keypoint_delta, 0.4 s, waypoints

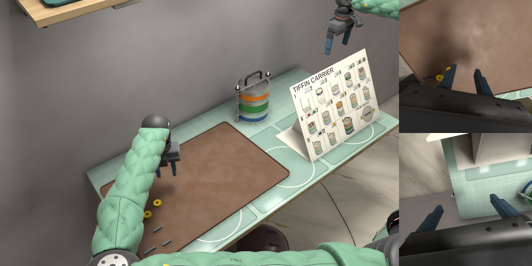R 528 705 1276, 0 100 0, -79 0 -62, 110. L -176 840 738, 0 100 0, 100 0 8, 42. Base. Camera 946, -5 67 74, 100 8 0

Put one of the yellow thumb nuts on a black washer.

R499499499500501501501501499 L460537446500499508503499491 B500500500
